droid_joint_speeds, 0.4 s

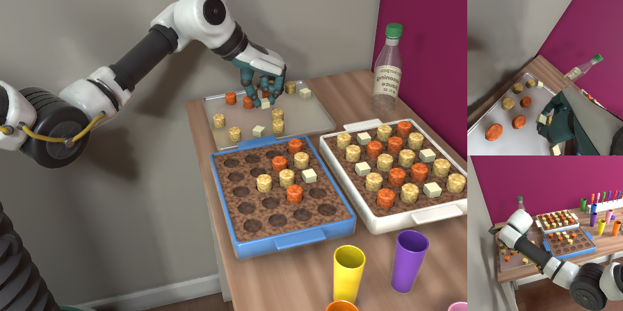R joints 41 -8 70 -30 -76 37, 645 -220 39, 0 0 -100, 83 -56 0, 5, tips 15 32 124, 16 60 125, 7 44 67, -10 40 60, -21 40 54. Torso joints 259. Base. Camera 71 -700 487, 55 56 -61, 67 -74 -8

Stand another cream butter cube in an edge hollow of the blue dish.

[-0.31, 0.15, 0.86, 0.17, -0.47, -0.28, 1.00, 0.000, 0.000, 0.000, 0.000, 0.000, 0.000, 0.000, 0.000, -0.008, -0.001, 0.003, -0.007, -0.001, 0.003, -0.006, 0.000, 0.000, 0.000, 0.000]
